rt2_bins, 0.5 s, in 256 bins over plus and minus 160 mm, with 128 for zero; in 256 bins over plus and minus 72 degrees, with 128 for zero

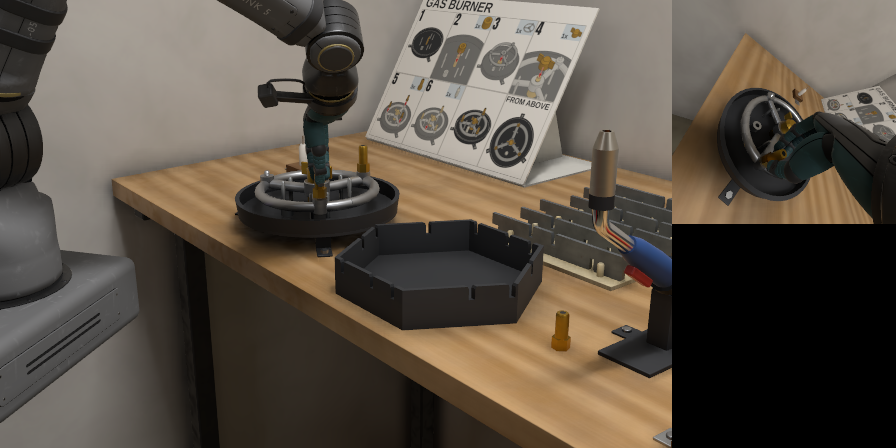R 362 -264 946, 0 0 -100, 91 42 0, 15, tips 13 26 104, 18 53 105, 3 53 105. Base. Camera -659 -649 1255, 89 32 -33, 33 -94 -2

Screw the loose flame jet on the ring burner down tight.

0 129 127 128 128 128 229 239 128 131 128 128 123 128 128 122 128 128 128 128
